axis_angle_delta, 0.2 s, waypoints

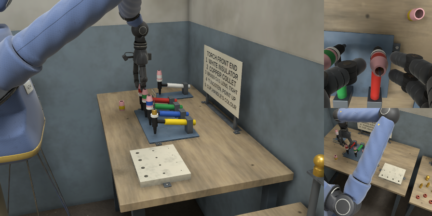R 628 116 150, -2 2 -100, 0 100 2, 35, tips 0 -30 176, 15 28 178, -15 28 178. Base. Camera 361 -1304 611, 23 90 -37, 97 -26 -2

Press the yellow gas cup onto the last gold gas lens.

position: 0.0 0.0 3.0; gripper: 3.5; thumb: 0.0 0.1 0.0; index: 0.0 0.0 0.0; middle: 0.0 0.0 -0.1
base: 0.0 0.0 0.0
